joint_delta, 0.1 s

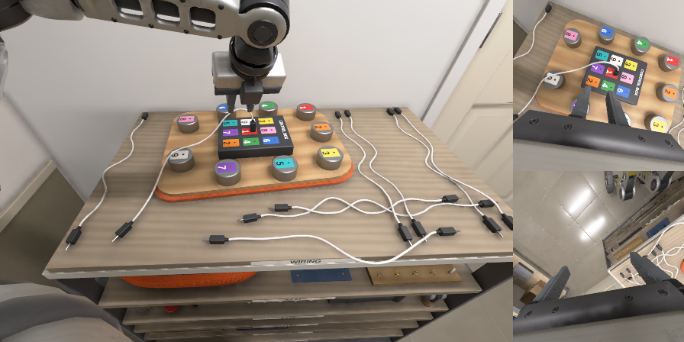R joints -6 116 28 105 -60 102 -154, 343 -381 292, 0 0 -100, 0 100 0, 110. L joints 121 43 -115 109 79 -91 -80, 490 255 193, 37 39 -84, 63 -77 -8, 29. Torso joints 345. Base. Head 26 43. Camera 114 36 423, 65 32 -69, 44 -90 0

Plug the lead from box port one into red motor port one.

R500501500499500501500500 L543597494560591478405500 B500500500
